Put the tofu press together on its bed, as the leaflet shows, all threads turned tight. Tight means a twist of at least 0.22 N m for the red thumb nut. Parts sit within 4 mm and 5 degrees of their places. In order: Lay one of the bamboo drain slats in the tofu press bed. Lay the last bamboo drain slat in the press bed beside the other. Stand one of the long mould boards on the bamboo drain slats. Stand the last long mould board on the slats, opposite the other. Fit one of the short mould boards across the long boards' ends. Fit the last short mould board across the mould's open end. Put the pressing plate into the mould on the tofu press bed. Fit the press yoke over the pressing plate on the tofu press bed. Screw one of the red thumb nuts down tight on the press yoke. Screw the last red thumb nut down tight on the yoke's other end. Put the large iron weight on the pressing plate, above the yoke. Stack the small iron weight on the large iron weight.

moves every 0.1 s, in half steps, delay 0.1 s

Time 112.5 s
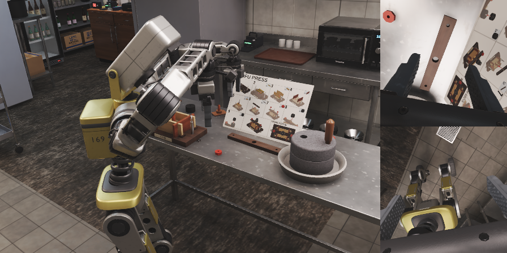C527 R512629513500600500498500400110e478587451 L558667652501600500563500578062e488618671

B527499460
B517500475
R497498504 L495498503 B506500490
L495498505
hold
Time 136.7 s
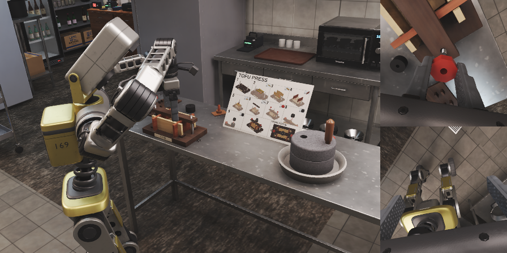C527 R479629531500600500526500403110e463587462 L444686706500600500401500489031e377637679

L500510500
L500512500
L500512500
L500512500
L500512500
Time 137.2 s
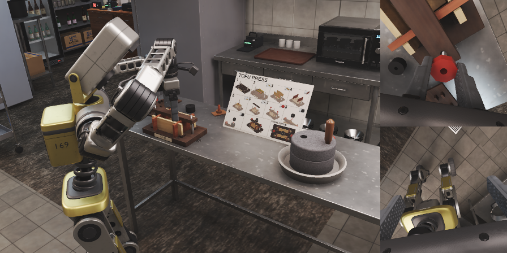C527 R479629531500600500526500403110e463587462 L444689706500600500401500489031e377637679

L500510500
L500510500
L500512500
L500512500
L500510500
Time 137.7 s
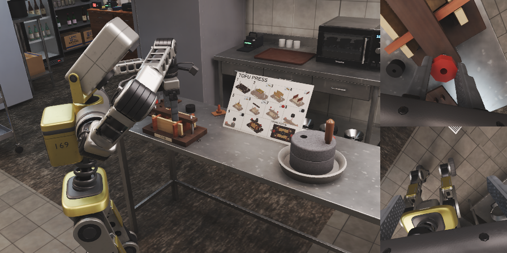C527 R479629531500600500526500403110e463587462 L444692706500600500401500489031e377638679

L500510500
L500512498
L500512500
L500510500
L500510500
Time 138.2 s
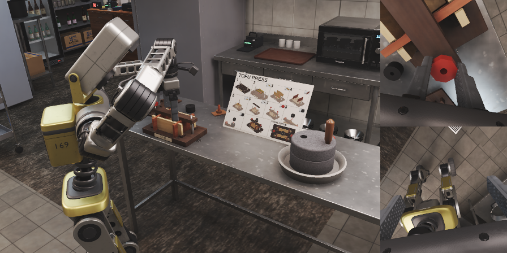C527 R479629531500600500526500403110e463587462 L444695706500600500401500489031e377638679

L500510500
L500506500
hold
hold
L500500500
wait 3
L502502500500506500504
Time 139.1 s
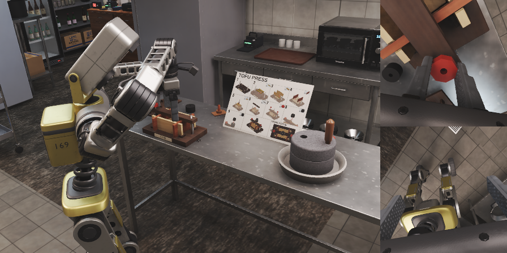C527 R479629531500600500526500403110e463587462 L444696706500600500401500489031e377638679

L502502498500520498500
L502502498500556498500
L502502498500590500500
L502502498500608498500
L502502498500612498500
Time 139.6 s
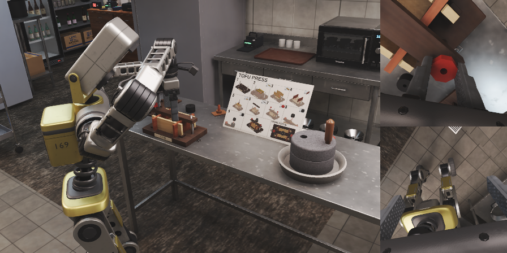C527 R479629531500600500526500403110e463587462 L444696706500600500407500537031e377638679

L502502498500612500500
L502502498500610500500
L502502498500610500500
L502502498500612500500
L502502498500612500500
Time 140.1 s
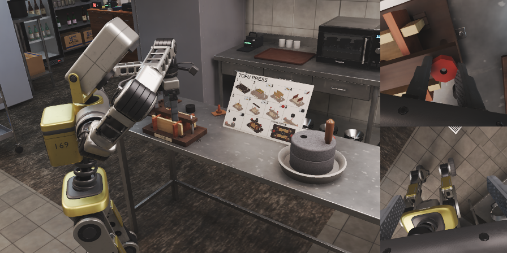C527 R479629531500600500526500403110e463587462 L444696706500600500483500599031e377638679

L502502498500612500500
L502502500500612500500
L502500500500612500500
L502500500500612500500
L502500500500612500500
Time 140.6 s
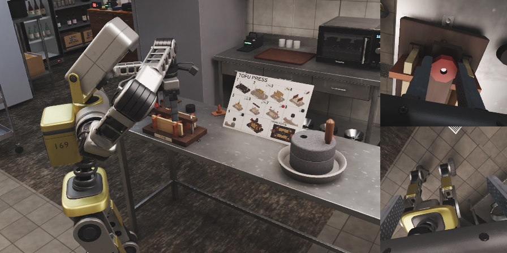C527 R479629531500600500526500403110e463587462 L444697706500600500576500565031e377637679

L502500500500612500500
L502500500500610500500
L502500500500610500500
L502500500500610500500
L502500500500610500500
